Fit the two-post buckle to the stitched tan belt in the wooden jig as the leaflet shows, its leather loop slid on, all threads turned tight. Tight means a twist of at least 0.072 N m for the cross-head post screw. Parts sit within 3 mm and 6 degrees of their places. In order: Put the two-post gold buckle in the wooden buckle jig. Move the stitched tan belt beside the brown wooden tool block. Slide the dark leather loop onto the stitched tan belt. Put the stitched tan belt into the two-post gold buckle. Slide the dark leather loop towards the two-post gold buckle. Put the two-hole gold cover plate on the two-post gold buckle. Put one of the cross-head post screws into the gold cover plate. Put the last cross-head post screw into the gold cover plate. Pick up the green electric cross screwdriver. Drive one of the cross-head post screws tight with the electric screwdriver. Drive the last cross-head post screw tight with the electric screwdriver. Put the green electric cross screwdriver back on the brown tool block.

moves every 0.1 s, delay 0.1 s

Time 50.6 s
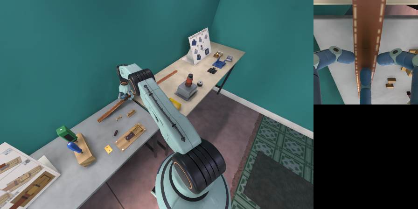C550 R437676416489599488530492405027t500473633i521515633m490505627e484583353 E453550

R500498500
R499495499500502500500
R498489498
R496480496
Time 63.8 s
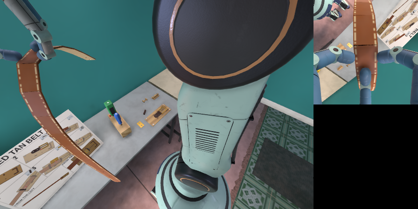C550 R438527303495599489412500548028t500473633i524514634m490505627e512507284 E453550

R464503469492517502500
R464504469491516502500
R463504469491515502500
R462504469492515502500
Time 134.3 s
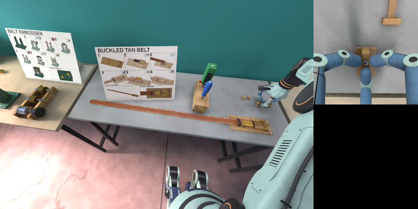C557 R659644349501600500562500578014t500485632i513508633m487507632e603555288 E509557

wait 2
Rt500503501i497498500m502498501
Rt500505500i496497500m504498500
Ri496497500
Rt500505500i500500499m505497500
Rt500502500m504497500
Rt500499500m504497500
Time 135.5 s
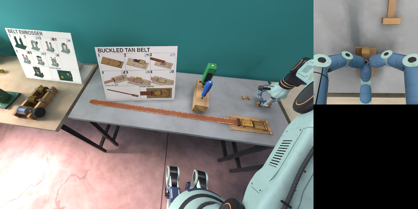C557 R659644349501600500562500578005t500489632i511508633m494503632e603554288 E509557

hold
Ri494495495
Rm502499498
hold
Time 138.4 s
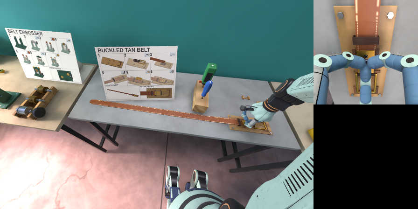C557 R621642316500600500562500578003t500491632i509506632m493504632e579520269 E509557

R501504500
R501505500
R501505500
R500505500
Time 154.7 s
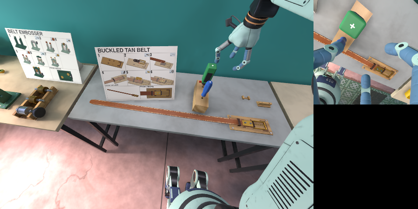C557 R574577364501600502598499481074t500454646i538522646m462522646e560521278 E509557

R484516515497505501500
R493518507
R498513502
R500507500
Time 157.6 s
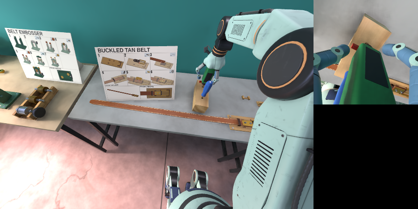C557 R569614369500600500597500476058t500464646i533519647m467519646e560529286 E509557

Rt500504500i496498500m504498500
Rt500504500i496498500m504498500
Rt500504500i496498500m504498500
Rt500504500i496498500m504498500
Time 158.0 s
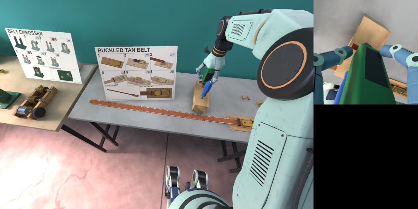C557 R569614369500600500597500476048t500470646i528516647m472516647e560529286 E509557

Rt500504500i496498500m500501500
Rt500504500i501500500m499500500
Rt500504500i501500500
Rt500502500
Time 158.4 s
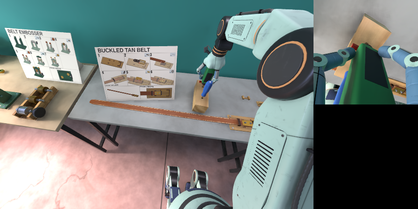C557 R569614369500600500597500476045t500474646i528516647m471517647e560529286 E509557

Rt500508497i486492495m513493496
Rt500518492i473485487m526485488
Rt500525487i466481480m534481481
hold
Ri468483481
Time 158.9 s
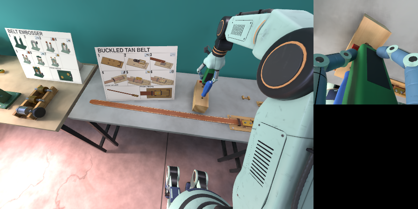C557 R569614369500600500597500476038t500478645i525513646m473514646e560529286 E509557

hold
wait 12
R500494500
R500488500
R500479500
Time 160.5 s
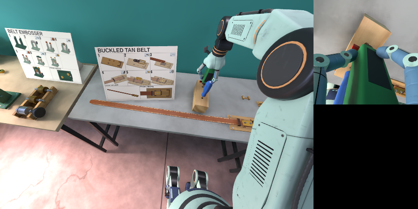C557 R569613369500600500597500476038t500478645i525513646m473514646e560528286 E509557

R500470500
R500465500
R500465500
R500473500
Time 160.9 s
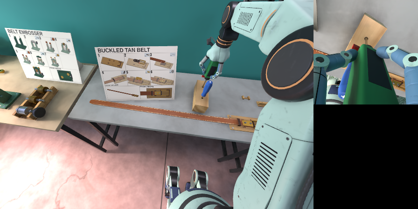C557 R569600369500600500597500476038t500478645i525513646m473514646e559526284 E509557

R500482500
R500492500
hold
hold
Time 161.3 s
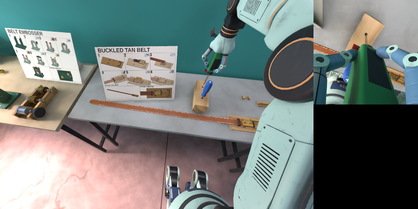C557 R569594369500600500597500476038t500478645i525513646m473514646e559526283 E509557

R506498499
R514496498
R525495492502500500500
R535496484503500499500
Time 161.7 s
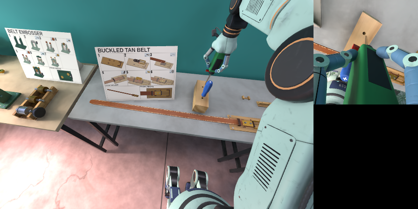C557 R575593367500600501597500476038t500478645i525513646m473514646e561525281 E509557

R541498472505500498500
R542501465506500497500t500522489m533484481
R541503459505500497500
R540504458503500497500
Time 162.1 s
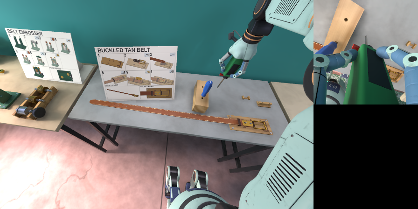C557 R591594356503600508597499476038t500478645i525513646m474514646e564515268 E509557

R539505457500500498500
R539506457498500499500
R539507457496500499500
R538508458494500500500
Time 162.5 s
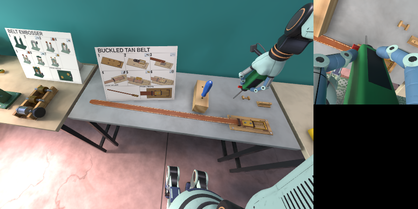C557 R608597337505600508597498476038t500478645i525513646m474514646e566511258 E509557

R536510460493500502500
R534513463493501502500
R526514471495501501500
R518515478497500500500
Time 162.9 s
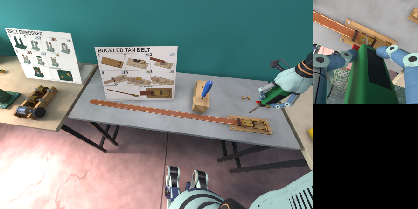C557 R623602320502600500597498476038t500478645i525513646m474514646e570511257 E509557

R510514488498500500500
R504511496t500521489i467484481
R500505500
hold
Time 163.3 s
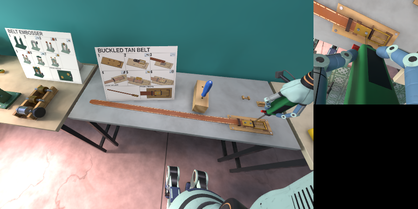C557 R627608316502600498597498476038t500478645i525513646m474514646e572512258 E509557

hold
hold
hold
R501501501
R501503502
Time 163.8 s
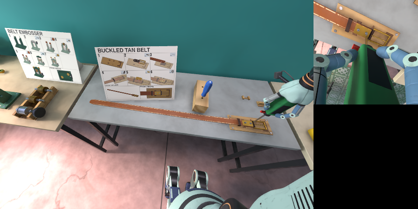C557 R627608316502600498597498476038t500478645i525513646m474514646e572512259 E509557

R500504502
R500504501
R500504500
R500504500
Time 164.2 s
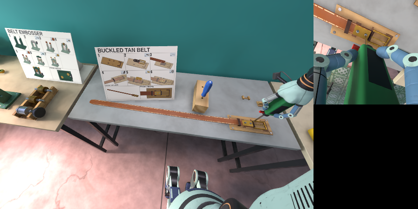C557 R627610316502600498597498476038t500478645i525513646m474514646e573513260 E509557

R500503500
R500503500
R500504500
R500504500
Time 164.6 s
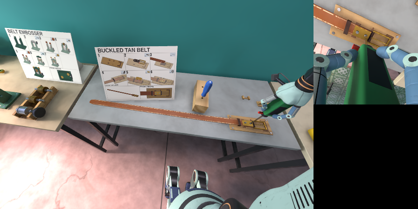C557 R627612317502600498597498476038t500478645i525513646m474514646e573513260 E509557

R500499500
hold
hold
hold
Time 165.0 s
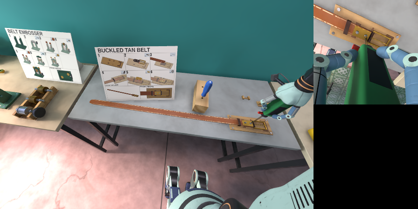C557 R627612317502600497597498476038t500478645i525514646m474514646e573513260 E509557

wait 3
R499501500t500520490i466485481
R499503500
R500504500
R500504500500501500500
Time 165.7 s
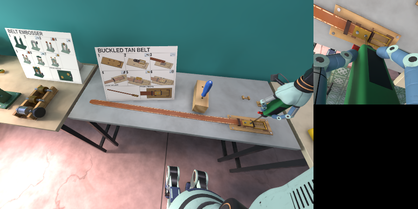C557 R627612317502600498597497476038t500478645i525514646m474514646e573513260 E509557

hold
hold
R500504500500501500500
hold
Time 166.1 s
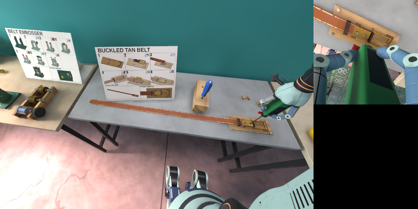C557 R627612317502600498597497474038t500478645i525514646m474514646e573513260 E509557

hold
hold
R500504500500501500500
hold
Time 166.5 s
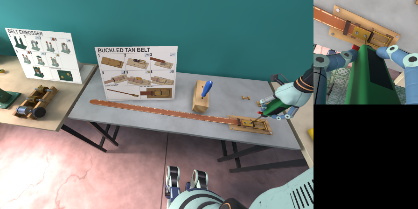C557 R627612317503600498596497474038t500478645i525514646m474514646e573513260 E509557

R500504500500501501500
hold
R500504499500501500500
hold
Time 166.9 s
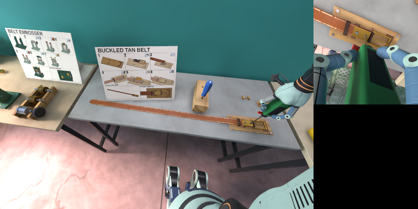C557 R627612317502600498596497473038t500478645i525514646m474514646e573513260 E509557

R499504500
hold
R500505500500501500500
hold
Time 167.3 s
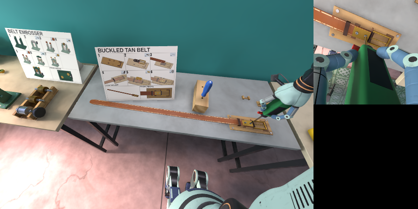C557 R627612317503600498596497471038t500478645i525514646m474514646e573513260 E509557

R500504500500501501500
hold
hold
R500504499500501500500
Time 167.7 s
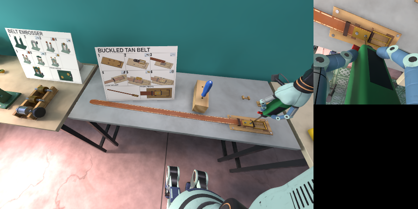C557 R627612317502600498596497471038t500478645i525514646m474514646e573513260 E509557

hold
hold
R500504500500501500500
hold
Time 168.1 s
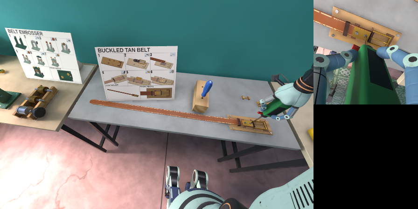C557 R627612317502600498595497469038t500478645i525514646m474514646e573513260 E509557

hold
hold
R499504500500501500500
hold
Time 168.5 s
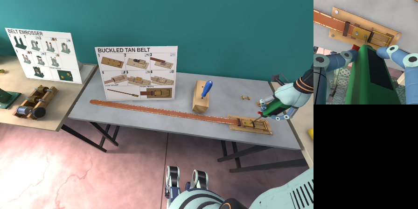C557 R627612317503600498595497469038t500478645i525514646m474514646e573513260 E509557

R500504500500501501500
hold
R500504500499501500500t500519491i466484480m534484480
hold
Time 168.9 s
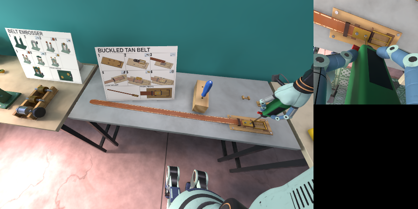C557 R627612317502600498595497468038t500478645i526513646m475515646e573513261 E509557

R500504500500501500500
Ri464487480m531481481
R500499500500500500500i462489480m528479482
Ri461491480m527477482
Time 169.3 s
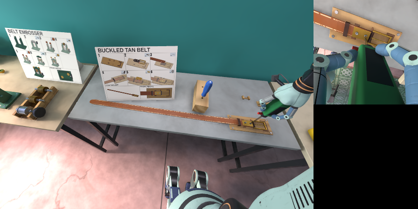C557 R627612316503600497595497468038t500478645i529509646m479519645e573513261 E509557

Ri460493479m526475481
hold
Rt500518492i459494479m525473481
hold
R500500501501501500500i458495479m525472481
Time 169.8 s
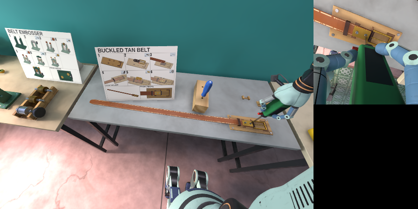C557 R627612316503600497595497470038t500478645i529509646m479519645e573513261 E509557

R500500501501498500500
R500500501501496500500i457496478m524471480
R500500500501494500500
R500500500500493500500
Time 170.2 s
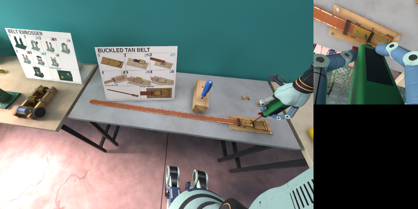C557 R627612317502600498597497477038t500478645i528511646m477517645e573513260 E509557

R500500500500494499500
R500500500500497499500
hold
R500500500500501500500
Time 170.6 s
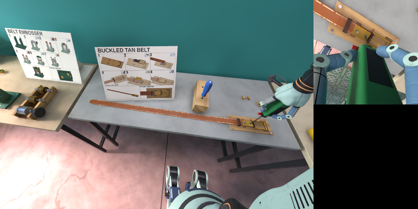C557 R627612316503600498599497487037t500478645i526513646m475514645e573513260 E509557

Rt501519491i460494478m528476480
hold
Rt501513495i466498485m520479487
Rt501509497i472499489m515482491
Rt501506498i478500492m511484493
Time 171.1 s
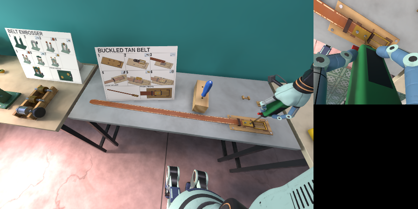C557 R627612317503600498599497487038t500478645i526513646m474514645e573513260 E509557

R500500499500501499500t501504499i482500494m510491496
R500500499500500500500t500503499i485500495m509495497
Rt500502499i487500496m508498498
R501500500t500501499i488500497m507499498
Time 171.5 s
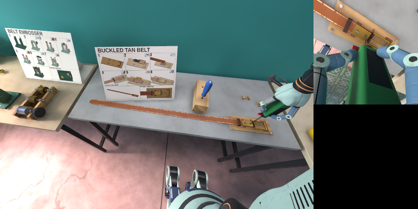C557 R627612316503600498599497488038t500477646i526514646m472510645e573513260 E509557

R501500500500500499500i489500497
Rt500501500i490500498m506499499
R500500500500500500500i491500498m507500499
Rt500500501
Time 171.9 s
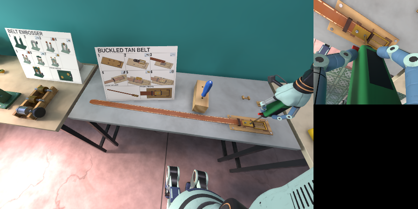C557 R627612316503600498599497489040t500477646i526515646m472512646e573513260 E509557

R500500500500500500500
Ri492499498m507500498
Rt500501499i494497498m507500499
hold
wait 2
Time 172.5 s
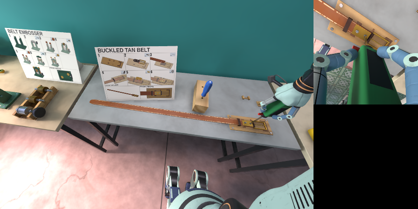C557 R627612316503600498599497489040t500477646i526514646m472513646e573513260 E509557

Rt500507497i486493494m514495495
Rt500516493i475487488m525489489
R500500500500499500500t500522488i466483480m533484481
R500500500500498500500t500521489
R500499500500498500500
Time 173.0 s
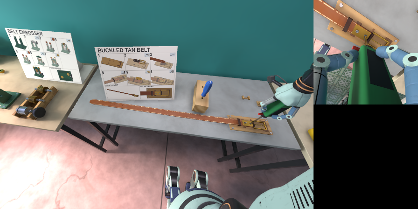C557 R627612316503600498599497490036t500480644i525513646m473511645e573513260 E509557

R499499500500498500500
Rt500519490m533486482
hold
hold
R500499500500498500500
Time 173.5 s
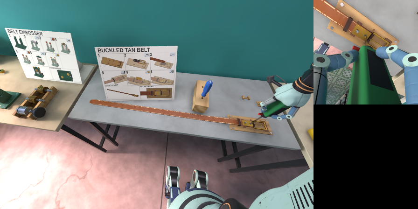C557 R627612316503600498600497492036t500480644i524513646m473511645e572513260 E509557

R500499500500497500500
hold
R500498500500501500500
R500497500500503500500i467485480
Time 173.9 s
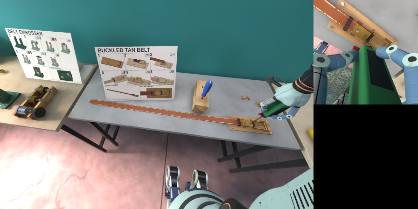C557 R627612316503600498600496494036t500480644i524513646m473511645e572513260 E509557

R500497500501504500500
hold
R500498500500500500500
R500497500500498500500
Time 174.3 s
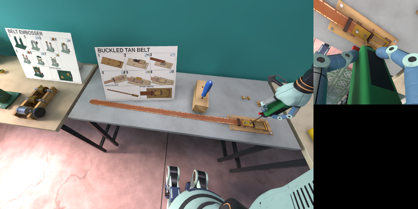C557 R627612316503600498599497490036t500480644i524513646m473511645e572513260 E509557

R500497500500497500500m534487481
R500496499
R500494499500500500500
R500494500500501500500
